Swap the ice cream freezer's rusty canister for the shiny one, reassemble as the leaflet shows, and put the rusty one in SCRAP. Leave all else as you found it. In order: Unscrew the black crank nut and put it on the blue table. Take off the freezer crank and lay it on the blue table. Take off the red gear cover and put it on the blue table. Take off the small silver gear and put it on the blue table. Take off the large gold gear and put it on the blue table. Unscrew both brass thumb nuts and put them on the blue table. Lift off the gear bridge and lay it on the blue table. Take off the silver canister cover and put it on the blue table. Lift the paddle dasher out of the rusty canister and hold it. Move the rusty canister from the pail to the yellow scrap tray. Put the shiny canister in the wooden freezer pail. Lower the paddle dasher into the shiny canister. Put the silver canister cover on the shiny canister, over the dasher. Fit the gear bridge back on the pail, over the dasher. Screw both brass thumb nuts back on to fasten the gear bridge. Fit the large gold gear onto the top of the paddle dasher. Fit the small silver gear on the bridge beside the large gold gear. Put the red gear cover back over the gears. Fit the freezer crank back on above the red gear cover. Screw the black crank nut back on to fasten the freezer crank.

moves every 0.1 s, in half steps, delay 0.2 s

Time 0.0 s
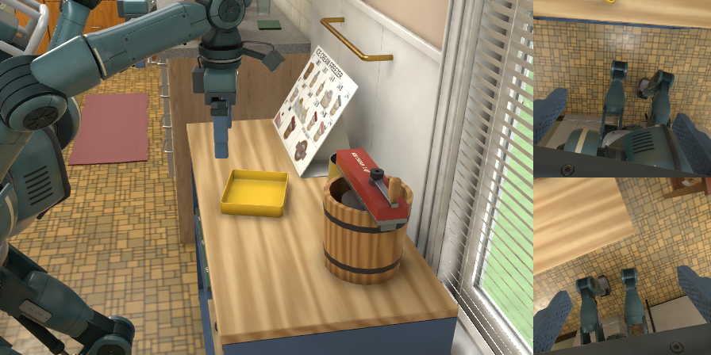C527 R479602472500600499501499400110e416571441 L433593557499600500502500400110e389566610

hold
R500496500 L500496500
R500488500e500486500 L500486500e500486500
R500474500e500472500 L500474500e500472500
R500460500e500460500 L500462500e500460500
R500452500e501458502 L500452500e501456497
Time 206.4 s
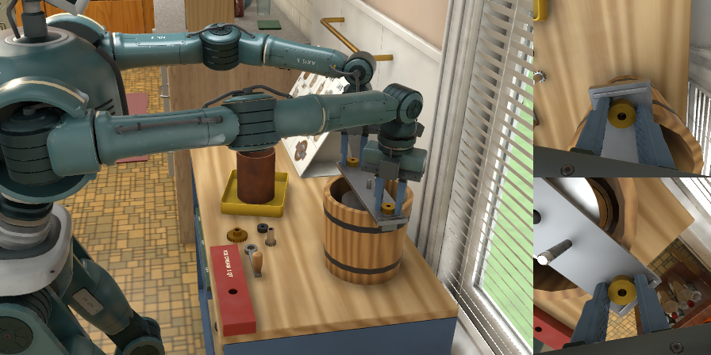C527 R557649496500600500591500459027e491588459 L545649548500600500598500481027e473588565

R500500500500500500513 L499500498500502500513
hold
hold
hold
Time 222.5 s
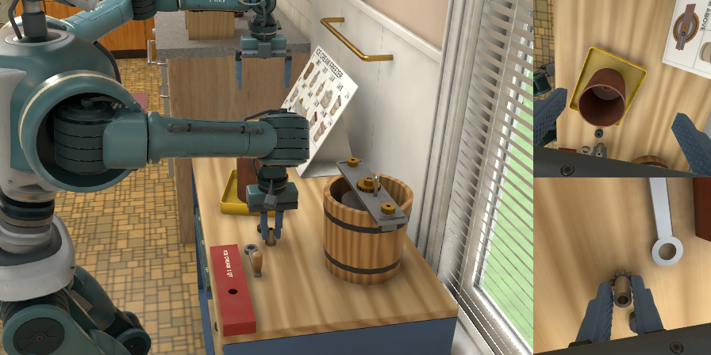C527 R501693539500600500402500482016e504602473 L494628616499600500600501509110e420573613

hold
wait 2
R502470499
R505438497
R518414492
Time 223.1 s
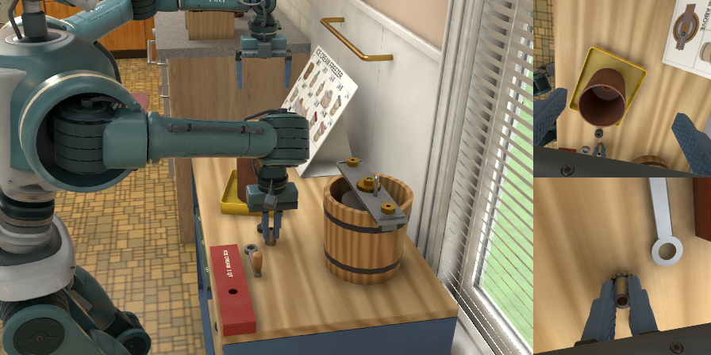C527 R501693538500600500402500482014e504602473 L494628616499600500600501509110e420573613

R531406482
R541402478
R542404477
R544406476e504446467
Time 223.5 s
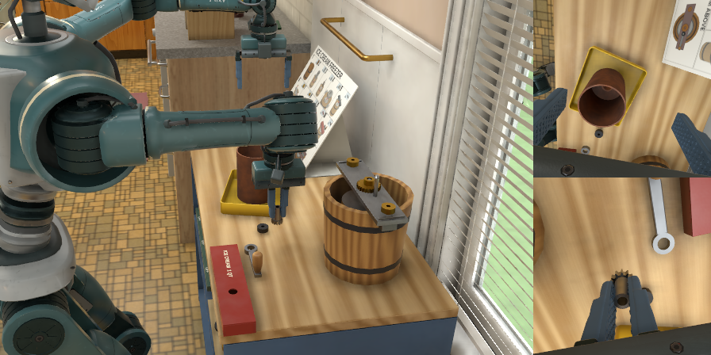C527 R505674536500600500402500482014e507593467 L494628616499600499600501509110e420573613

R546406475
R551408472
R556412469499498498500
R565424464
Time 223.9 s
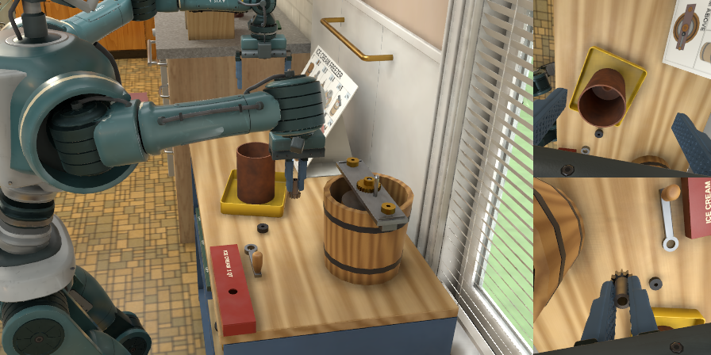C527 R515654531500600500402500482014e508582459 L494628616499600499600501509110e420573613

R572434460
R578444456
R584448453500498500500
R584452453
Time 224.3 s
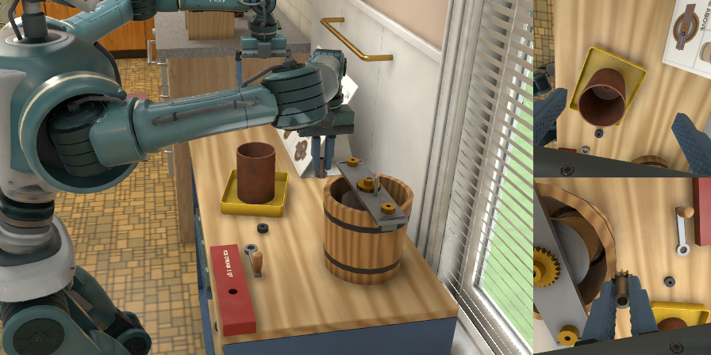C527 R528639522500600499402500481014e507576452 L494628616499600499600501509110e420573613

R582454454
R573458459
R558468468499498498500
R534482482
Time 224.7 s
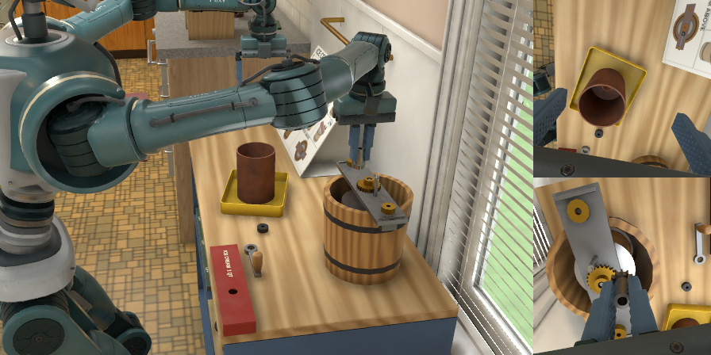C527 R545629512499600500402499481014e507574448 L494628616499600500600501509110e420573613

hold
hold
hold
R508520509
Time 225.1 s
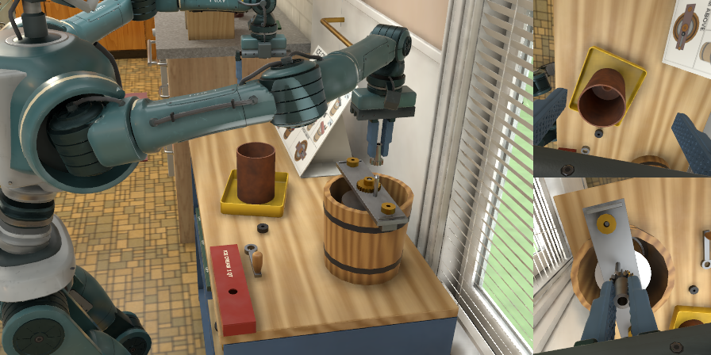C527 R551625509500600499402500480014e507573449 L494628616499600500600501509110e420573613

R513538518
R511542514
R504530507
R500524500
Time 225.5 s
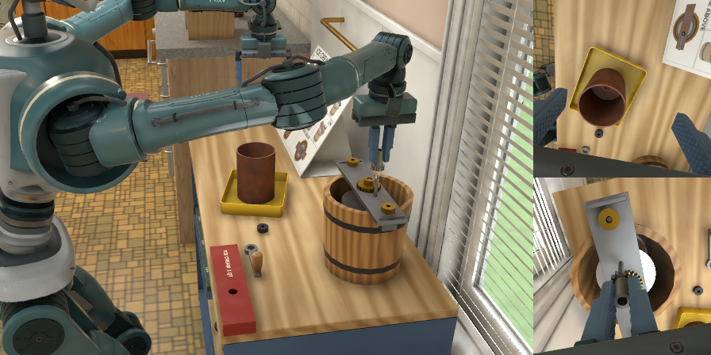C527 R553630511500600499402499480014e507575451 L494628616499600500600501509110e420573613

R499522498
R500514500
hold
hold
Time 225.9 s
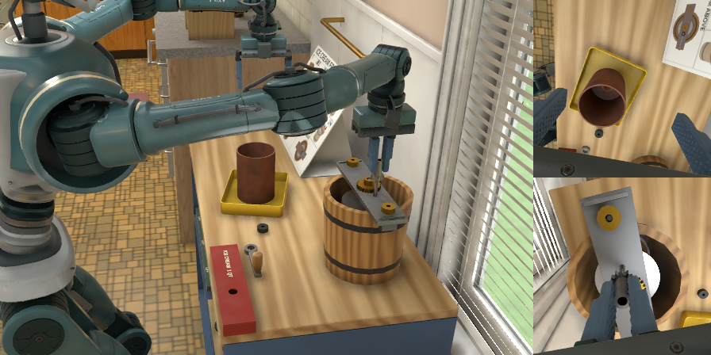C527 R553635512500600500402500480014e508578452 L494628616499600500600501509110e420573613

R500524500
R502540499
R502554499e502518499
R502566499e502518503
R502548499e502516503
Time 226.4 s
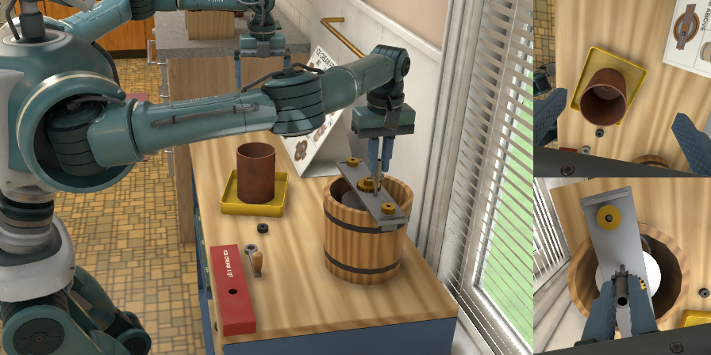C527 R553636512501600501402501480015e508578452 L494628616500600500600501509110e420573613

R499518498
R501510497
hold
hold
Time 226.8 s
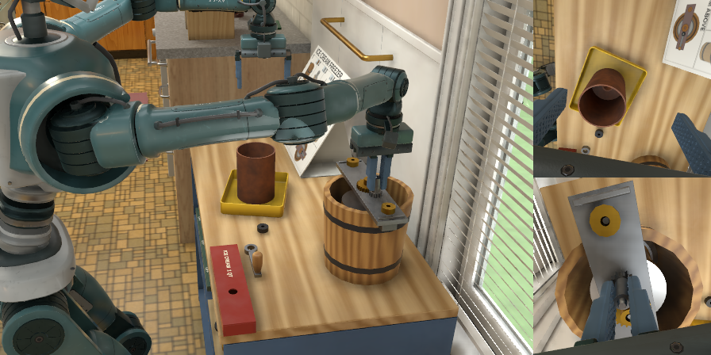C527 R553645512500600500402500480014e508582452 L494628616499600500600501509110e420573613

hold
R500502500500500500518
hold
hold
hold
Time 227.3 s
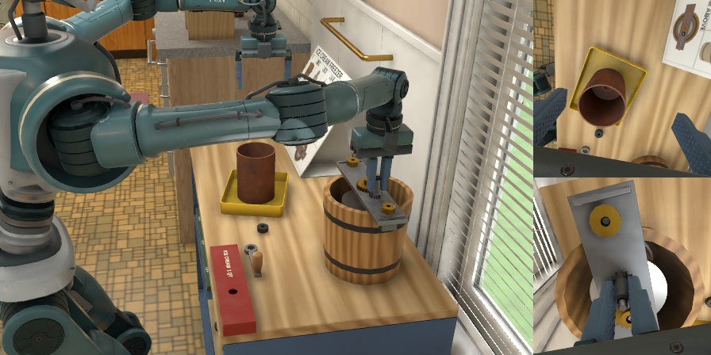C527 R553646511500600500402500480019e508582452 L494628616499600500600501509110e420573613

R500494500
R500464500
R492436498500502500508
R457438490
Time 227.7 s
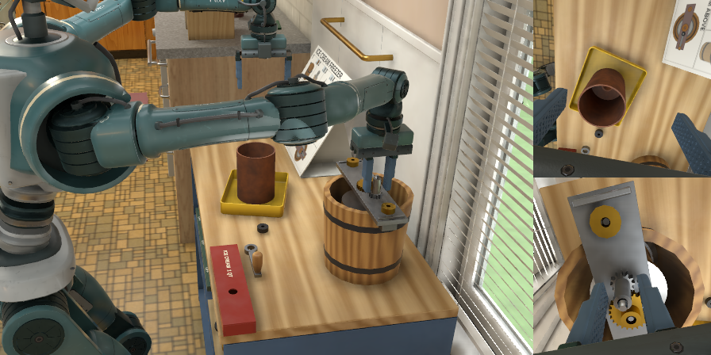C527 R553645511500600499402500480032e508582452 L494628616499600500600501509110e420573613

R421462480500500500513
R400496473
R396524473499502503506
R400548476499502503500e493504446
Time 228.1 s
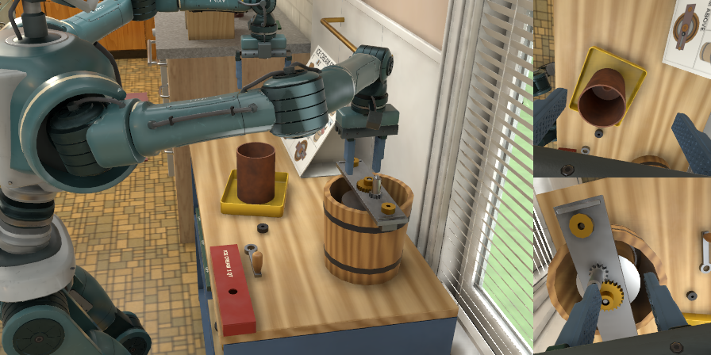C527 R542634509501600500402501480046e507576445 L494628616499600499600501509110e420573613

R405562477499502503505e495508461
R409568475
R411572476500500500506
R412574478500500500500
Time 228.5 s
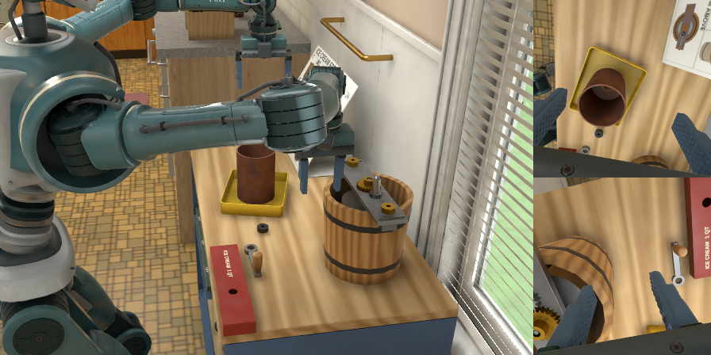C527 R522645504500600499402500481057e506576433 L494628616499600499600501509110e420573613

R413574479501500502506
R416574480
R415576478499502503506
R415576478e505532513
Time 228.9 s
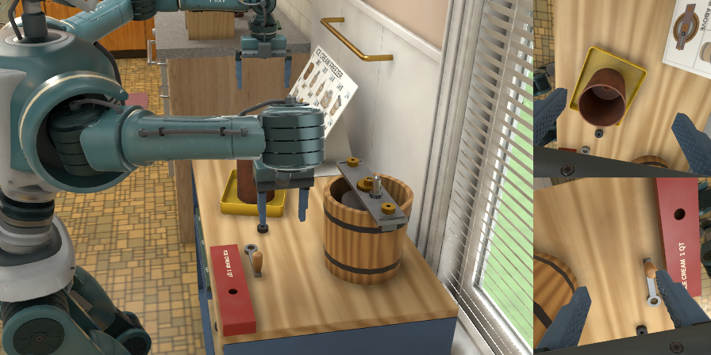C527 R504660500500600500402500481069e506581429 L494628616499600499600501509110e420573613

R418574479500500500504
R428566480500500500500
R440552485
R464530491
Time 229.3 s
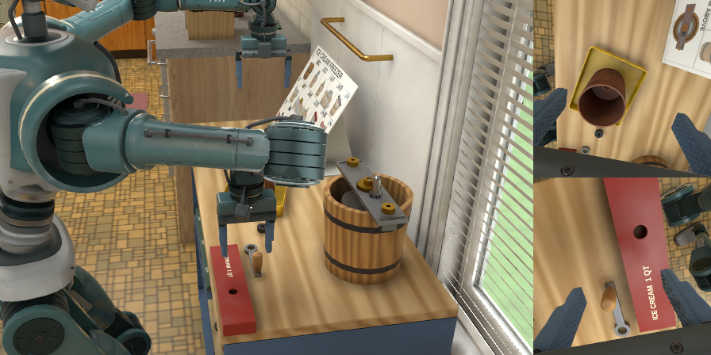C527 R486676496500600499402500482079e507588431 L494628616499600500600501509110e420573613

hold
hold
hold
hold
hold
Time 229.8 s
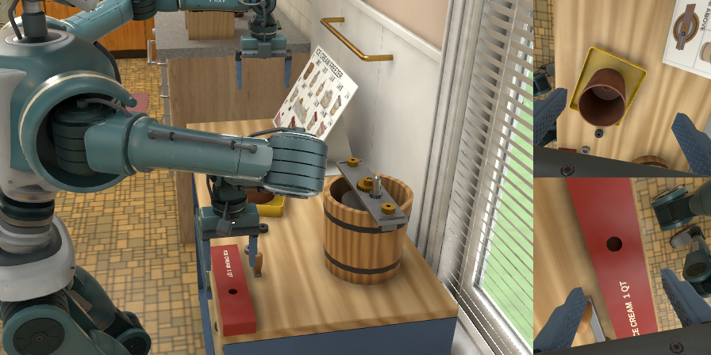C527 R480681494500600499402500482079e507594433 L494628616499600500600501509110e420573613

hold
R503500501
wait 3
R499520498
R499542498
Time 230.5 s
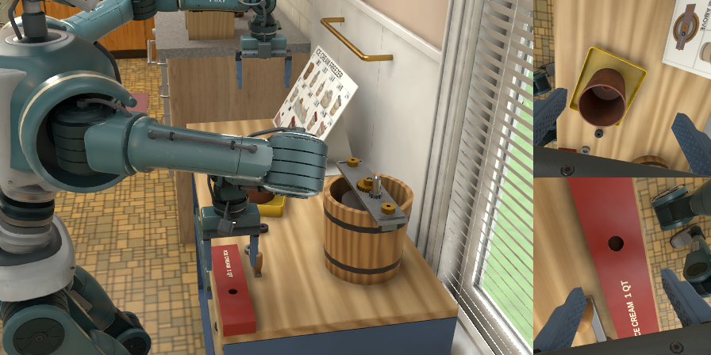C527 R481681494500600499402500482079e507593433 L494628616499600500600501509110e420573613

R499554498
R500554500e500528516
R500544500e500520516
R500532500
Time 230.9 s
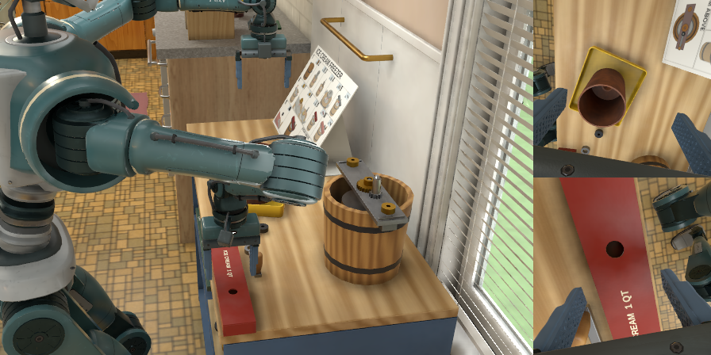C527 R480688494500600499402500482079e507598434 L494628616499600500600501509110e420573613

R500516500
hold
hold
R500500500500500500460
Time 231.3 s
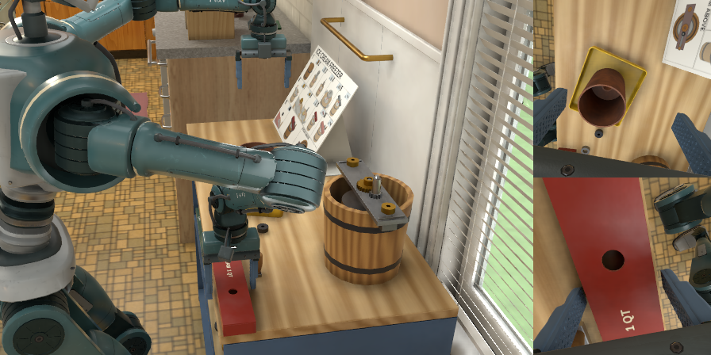C527 R481696494500600499402500482079e507601436 L494628616499600500600501509110e420573613

R500500500500500500460
R500500500500500500460
R500500500500500500460
R500500500500500500490
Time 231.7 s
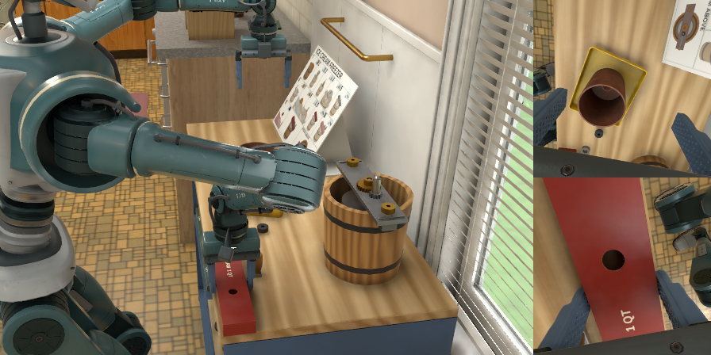C527 R481696494500600499402500482062e507601436 L494628616499600500600501509110e420573613

R500500500500500500490
R500500500500500500490
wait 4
R500466500
R503432501
R515404505
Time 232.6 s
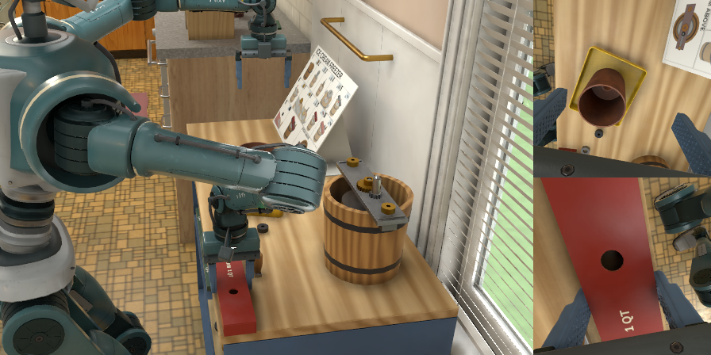C527 R480695494500600499402500482062e507601436 L494628616499600500600501509110e420573613

R527398510
R550402517500498500500e496436477
R570412524e495444487
R582422528e495456496
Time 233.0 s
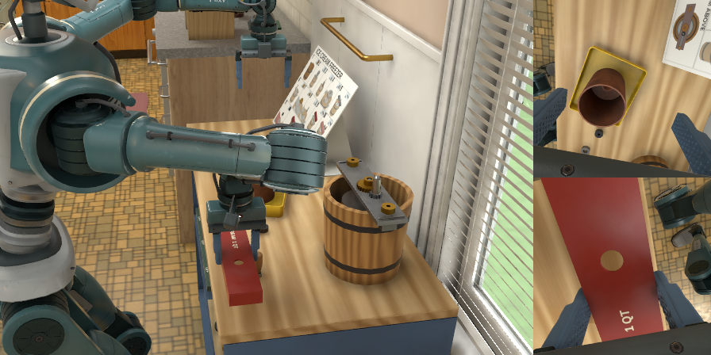C527 R484675495500600499402500482062e507591431 L494628616499600500600501509110e420573613

R585426529
R585430529
R587428530502498499500
R587426530
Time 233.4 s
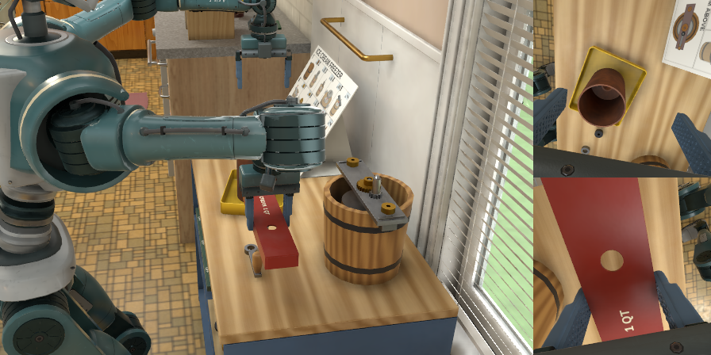C527 R501659500499600499402499482062e506582430 L494628616499600500600501509110e420573613

R586428528
R586428528499500498500
R584430527e500474539
R574436526e500476539
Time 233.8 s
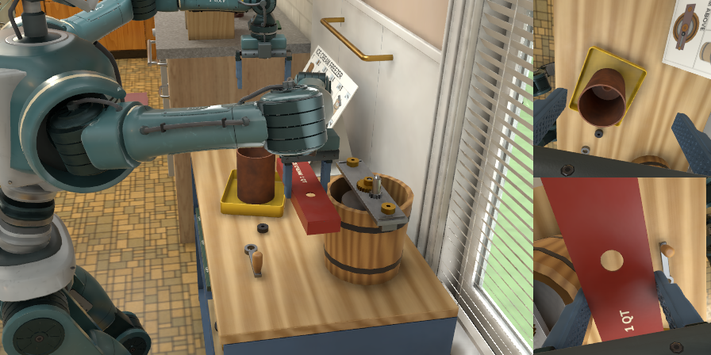C527 R519644506499600500402499481062e506577433 L494628616499600500600501509110e420573613

R559448521e500482535
R532472511
R513490502
hold
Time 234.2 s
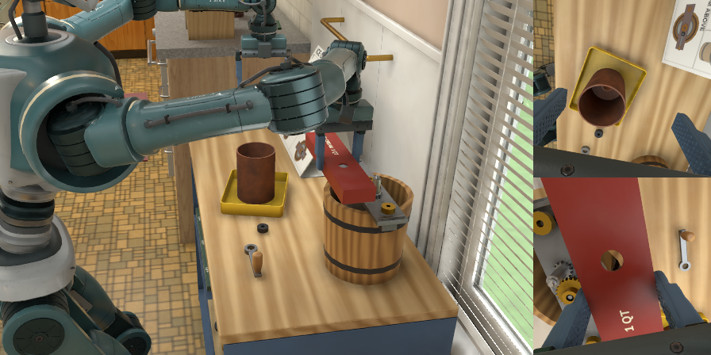C527 R534632511499600499402499481062e506572441 L494628616499600500600501509110e420573613

hold
R498500501500498500500
hold
R515500510
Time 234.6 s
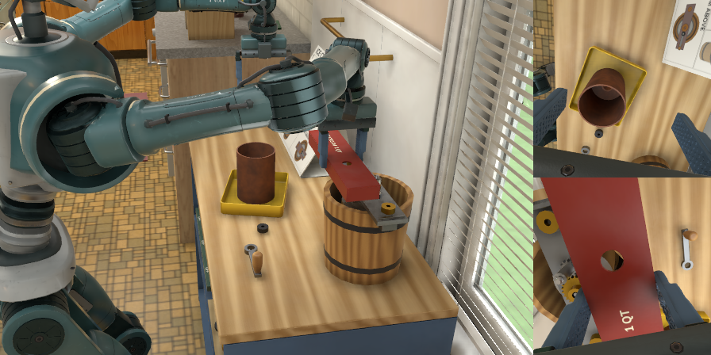C527 R534632511500600499402500481062e506572442 L494628616499600500600501509110e420573613

R540498525
R563500539
R576504546
R567520539
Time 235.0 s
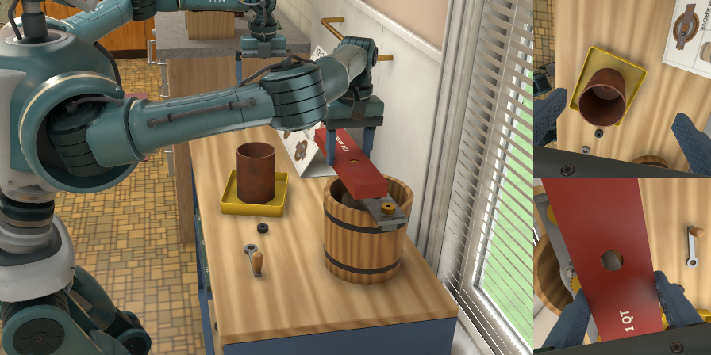C527 R540631514499600499402499480062e507573445 L494628616499600500600501509110e420573613

R540544525501500497500
R517554509
R505546501
R502532499
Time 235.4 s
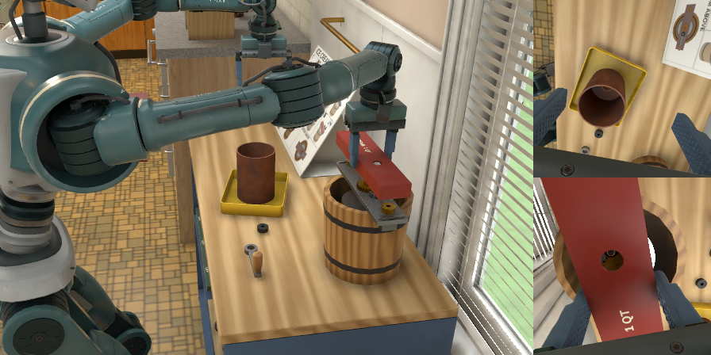C527 R551638521500600499402499480062e507578460 L494628616499600500600501509110e420573613

R498526501
R500524500
R500524500
R499518498
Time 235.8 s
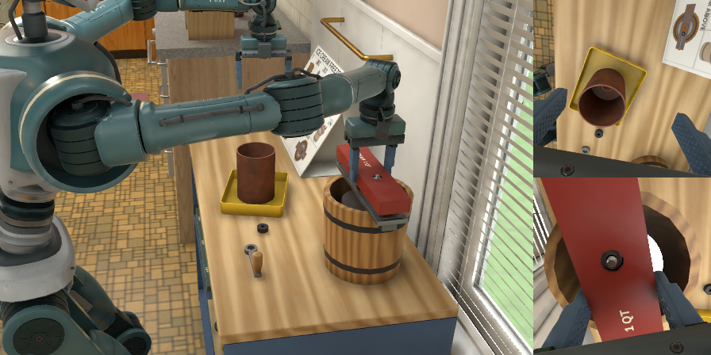C527 R551645521500600499402500480062e508582460 L494628616499600500600501509110e420573613

hold
R498506501
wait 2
R500504500
hold
R501502502
hold
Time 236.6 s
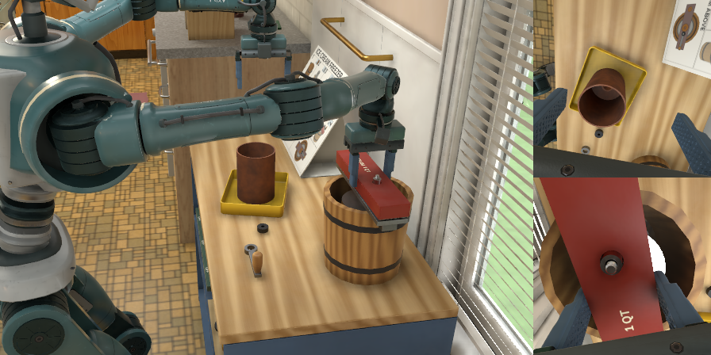C527 R551647521500600499402500480062e508584461 L494628616499600500600501509110e420573613

R499502503
R498502501
hold
R497502499
hold
R499502498
hold
